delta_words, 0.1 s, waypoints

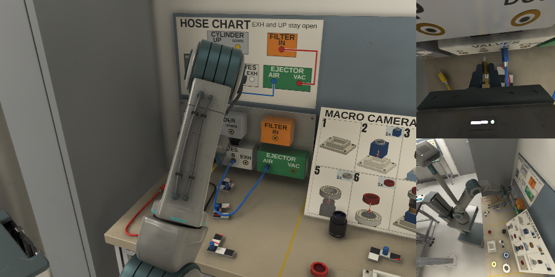R 5 578 1028, 19 89 41, 91 0 -42, 13. Base. Camera 1490, -2 43 90, 100 4 0

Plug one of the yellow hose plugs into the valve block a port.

R right 2 up 2 away 7 close 13 B500500500
